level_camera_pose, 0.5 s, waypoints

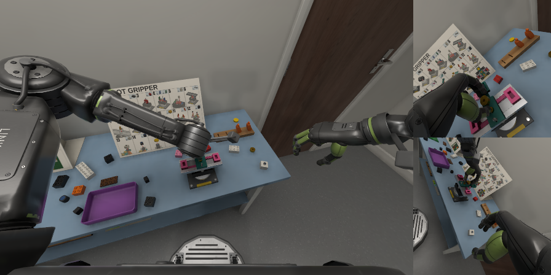R 300 360 243, 0 100 1, -77 0 64, 48, tips 15 16 124, 24 78 125, 7 78 126, -10 40 66, -21 39 59. L -30 450 320, 0 100 1, 15 1 -99, 29, tips 15 -25 125, 24 -69 125, 7 -68 125, -10 -40 66, -21 -39 60. Base. Head 0 49. Camera 1402, 0 75 66, 100 0 0
R575590311500600501423500564048t500500500i500500500m500500500r500500500l500500500 L492612330500600501515501401029t500500500i500500500m500500500r500500500l500500500 B500500500 E500500

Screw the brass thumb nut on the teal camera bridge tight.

Rl501500500 L493612330498600499576501435029t500501500i500499500
